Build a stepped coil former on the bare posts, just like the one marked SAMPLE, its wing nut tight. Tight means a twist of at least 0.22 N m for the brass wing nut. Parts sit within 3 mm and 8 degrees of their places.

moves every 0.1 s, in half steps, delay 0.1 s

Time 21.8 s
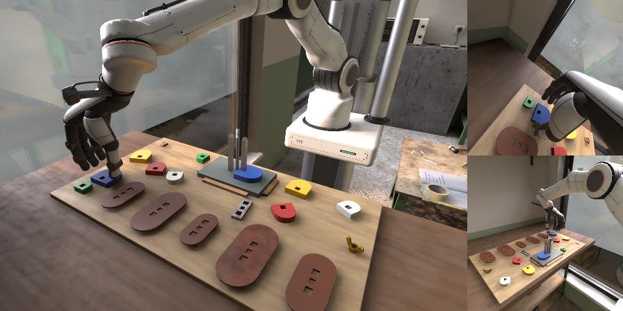C529 R425582383500600500412500547066t522523677i530610678m506610678r482611673l460614655e531495440

hold
R501502502
R501506502
R501508504
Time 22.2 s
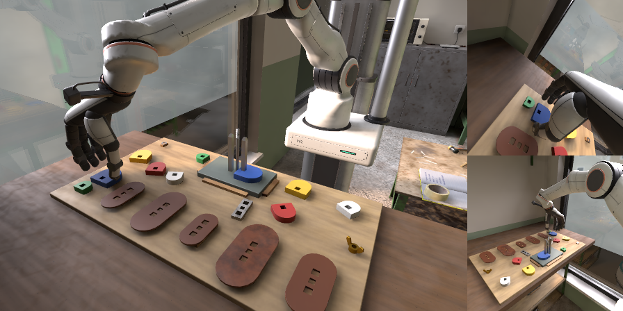C529 R425582383500600500412500547066t522523677i530610678m506610678r482611673l460614655e532495440

R501506504
R501506502
R501510502
R503510501
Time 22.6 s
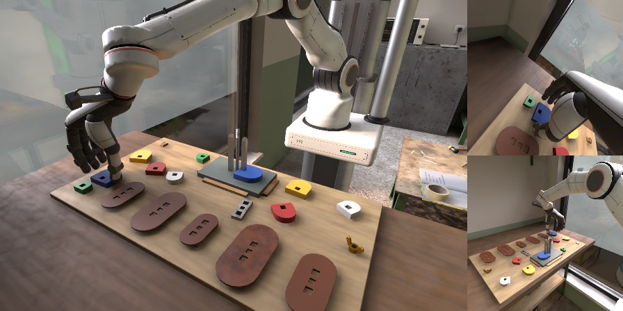C529 R425584384500600500412500547066t522523677i530610678m506610678r482611673l460614655e531495439

R503508501
R503506501
R501506502
R501506502
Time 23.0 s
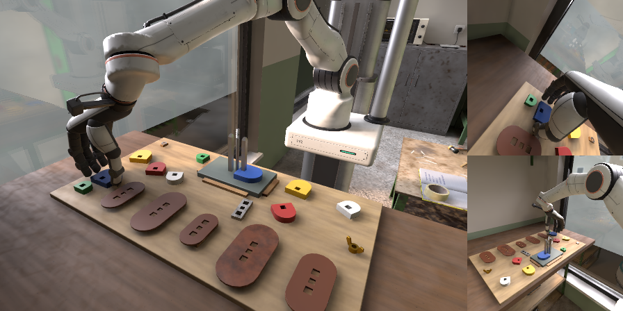C529 R425587384500600500412500547066t522523677i530610678m506610678r482611673l460614655e531496439

R501506502
R503506501
R503504501
R503498501m500501500
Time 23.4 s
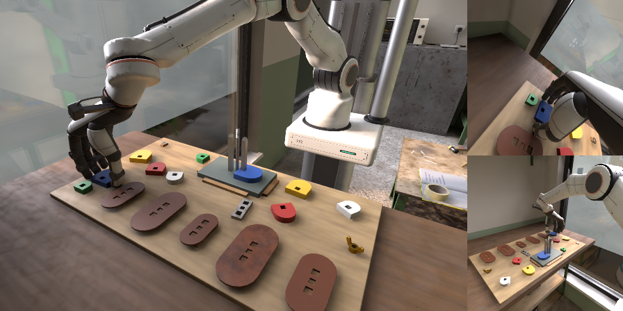C529 R425588384500600500412500547066t522523677i530610678m506610678r482611673l460614655e531496439

hold
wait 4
Rt500502500i500498500m500498500r500498500l500498500
Rt500508500i500492500m500492500r500492500l500493500
Rt500501500i500497500m500497500r500494500l500494500
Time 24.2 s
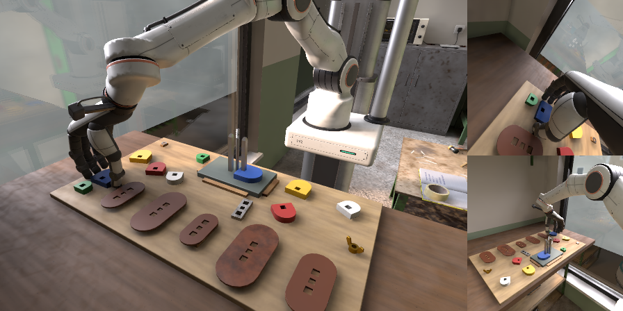C529 R425588384500600500412500547065t522523677i530610678m506610678r482610673l460613655e531496439

Rt500505500i500497500r500495500l501495500
Rt500511498i500495499m500498499r500496500l501495500
Rt501518497i500491499m500495499
Rt501516497
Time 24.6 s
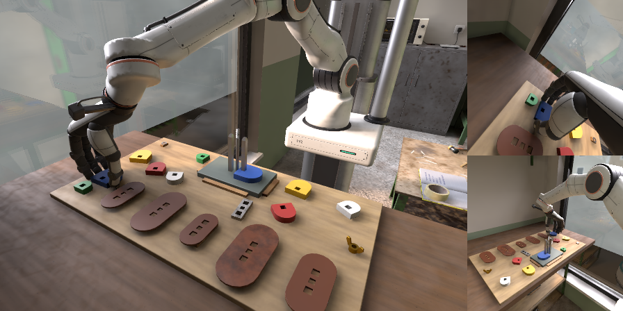C529 R425588384500600500412500547053t522531676i530605678m506606678r482603673l461605655e531496439

Ri500490498m500495499r500498500l500498500
Rt501514498m500494499
R501492502i499489498r500498500
R503482501498498501500i499490499l500499500
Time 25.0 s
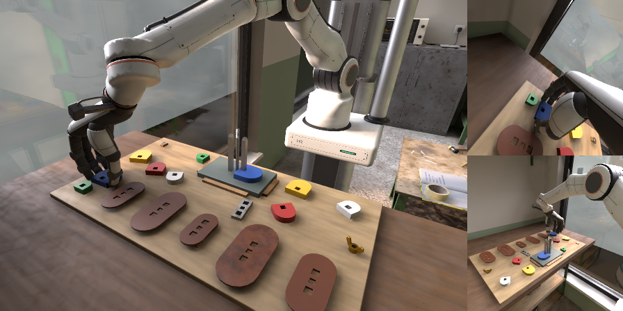C529 R425588384500600500412500547051t522532676i530604678m505605678r482600673l461603655e531496439

R512458502498494501500
R523436504500486500500
R544422508500474500500
R565420511500462500500
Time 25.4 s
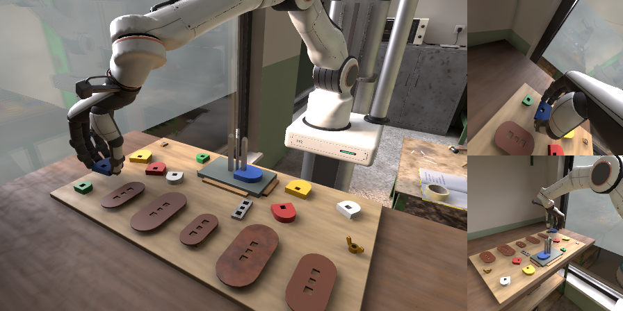C529 R430576384500600500407500537051t522532676i529604678m505605678r482599673l461602655e537486445

R578418512500456500500
R584422512500452500500
R589426512499448498500
R598432515501442497500
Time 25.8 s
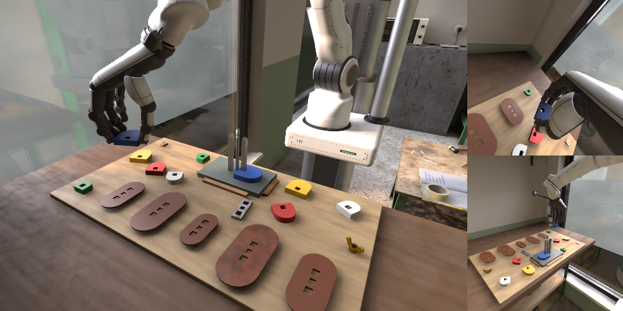C529 R446562387499600500400499506051t522532676i529604678m505605678r482599673l461602655e551472456

R604446517501440497500
R606466518499438496500
R604484517499440496500
R594496514499444496500
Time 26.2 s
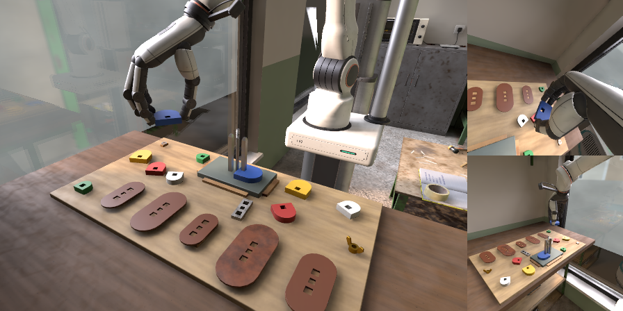C529 R468552390499600500408499460051t522532676i529604678m505605678r482599673l461602655e569462473

R589498512499446496500
R588498515500448496500
R588498515500448496500
R575500511499456496500
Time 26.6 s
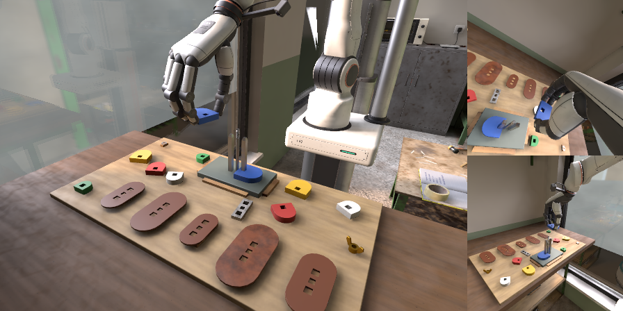C529 R488552393498600501432499427051t522532676i529604678m505605678r482599673l461602655e582460484

R554500506498468494500
R532506505500482494500
R512512502500492496500
R503512501
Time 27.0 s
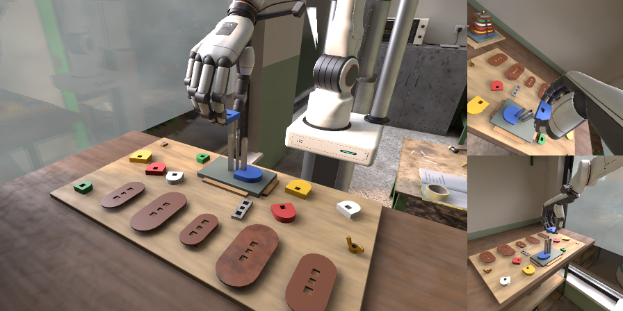C529 R499553395499600500449500414051t522532676i529604678m505605678r482599673l461602655e587460489

hold
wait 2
Rt500515497
R500500500
R498500501
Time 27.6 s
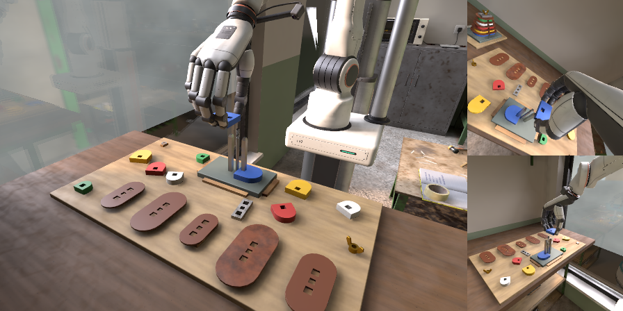C529 R499554395500600500449500414051t522532676i529604678m505605678r482599673l461602655e587460488

R498500501
R500500500
hold
hold
R503506503
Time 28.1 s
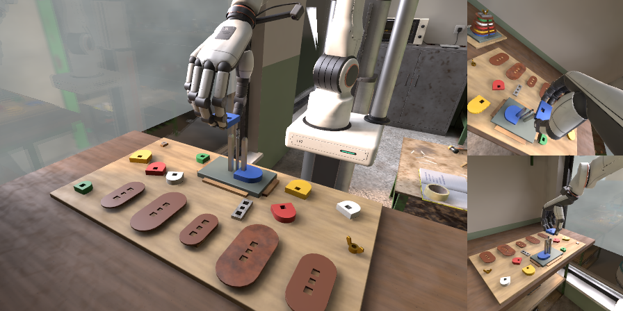C529 R498554394500600500449500414051t521532676i529604678m505605678r482599673l461602655e587460488

R504512505
R506514504
R505514502500502500500
R503516501
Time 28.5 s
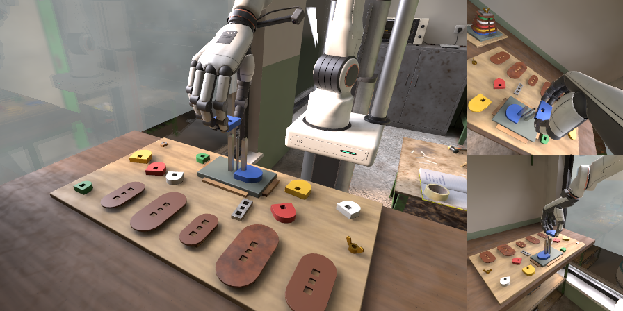C529 R499557395500600500449500414051t521532676i529604678m505605678r482599673l461602655e587460488

R501518502
R501520502
R501520502
R501518502
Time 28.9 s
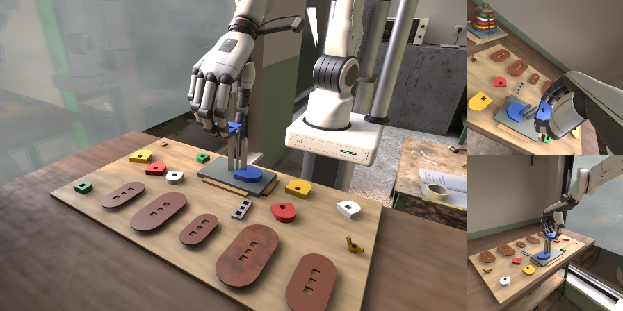C529 R500561395501600500449501414051t521532676i529604678m505605678r482599673l461602655e585460487

R500520500
R500524500
R501530502
R499540503
